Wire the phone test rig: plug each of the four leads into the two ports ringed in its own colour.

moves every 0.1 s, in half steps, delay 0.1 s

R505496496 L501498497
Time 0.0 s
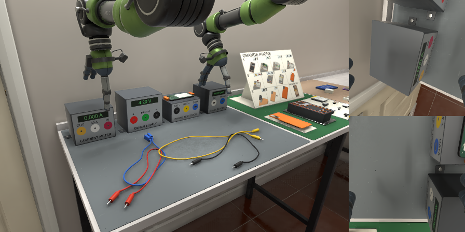C523 R541563480500600500438500579126t500425646i512574647m488574647e580477429 L439554427471588538554548431126t500575645i512426647m488426647e500491350

R505492496e496486506 L501494497
R505482496e496476506 L501484497e496480506
R502474495e496468506 L501474497e496472506
R504474494e496466506 L503476497e496470506
R504484494e496476506 L503486497
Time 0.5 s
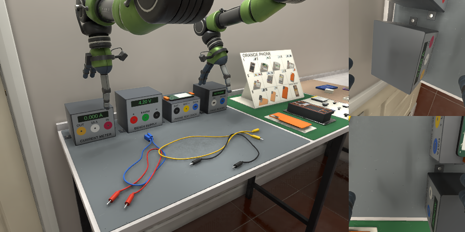C523 R541561480500600500438500579126t500425646i512574647m488574647e580474429 L439551427471588538554548431126t500575645i512426647m488426647e499488350

Re496484506
L502498499
hold
hold
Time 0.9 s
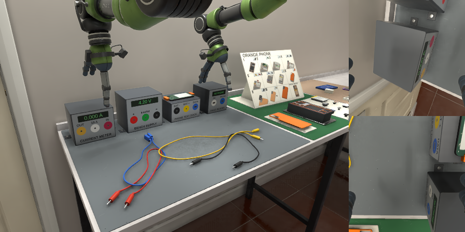C523 R541560480500600500438500579126t500425646i512574647m488574647e580473429 L439550427471588538554548431126t500575645i512426647m488426647e499488350

hold
hold
hold
hold
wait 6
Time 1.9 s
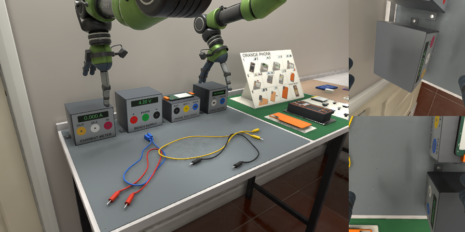C523 R541560480500600500438500579126t500425646i512574647m488574647e580473429 L439550427471588538554548431126t500575645i512426647m488426647e499488350

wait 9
R499498498503496503500 L504502494501504502500
R495498504506492508500 L508506492502512506500
R489502509510484513500 L515516485504522509500
R483502516514478518500 L522522480505532513500
R481506517517470521500 L526528474506540515500
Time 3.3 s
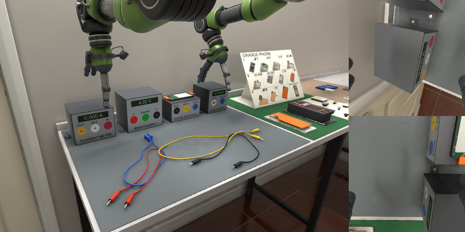C523 R540560482495600503434495575126t500425646i512574647m488574647e581477426 L440552426471586541547550427126t500575645i512426647m488426647e502492346

R483506516518466523500 L528528469507544517500
R485508511520464522500 L531528465505544517500
R488506507520462522500 L534524462503544518500
R490506502521462519500 L537522459501544517500
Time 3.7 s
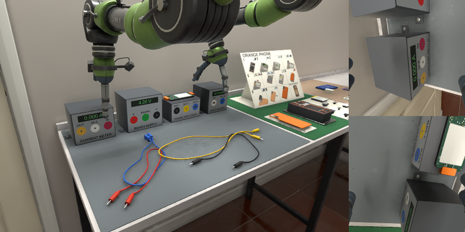C523 R536562485479597512421476557126t500425646i512574647m488574647e585485421 L446557421475582552519557420126t500575645i512426647m488426647e510500337

R496506500520460518500 L538520456499546518500
R500506494519460514500 L539518453497546519500
R504506490520458511500 L540516451495546519500
R508506484519458509500 L542514445494544518500
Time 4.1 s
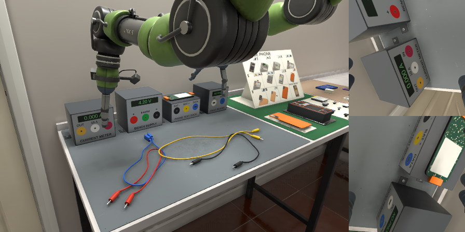C523 R535563485467593516413464534126t500425646i512574647m488574647e591493413 L452561414481580557491556418126t500575645i512426647m488426647e517506328

R512504478521458509500 L541512444492544518500
R519504473520458507500 L542512439492544518500
R524504468519458505500 L543510437491544519500
R528504464520458500500 L545508431489542520500
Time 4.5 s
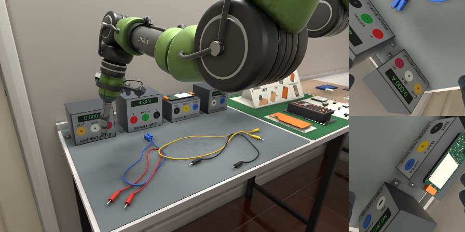C523 R537564482460590518410458510126t500425646i512574647m488574647e597500404 L458563405487581557467551421126t500575645i512426647m488426647e525510317

R534502462519458499500 L544506429486542519500
R540502455520456496500 L545504425484542520500
R547502452519456494500 L544504423484542518500
R551502446518458492500 L546504418481542517500
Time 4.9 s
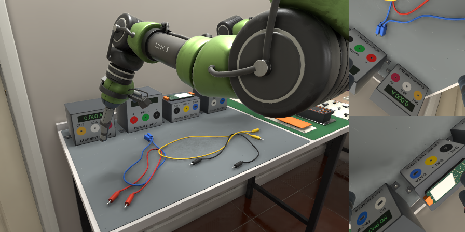C523 R542564475456588517410459482126t500425646i512574647m488574647e606507393 L466564393492584553443540428126t500575645i512426647m488426647e534512306

R556500442518458490500 L546502413481540517500
R561500438517458489500 L548500408479540517500
R568500435516458487500 L549500404476540516500
R575500430515460485500 L551500399474538515500
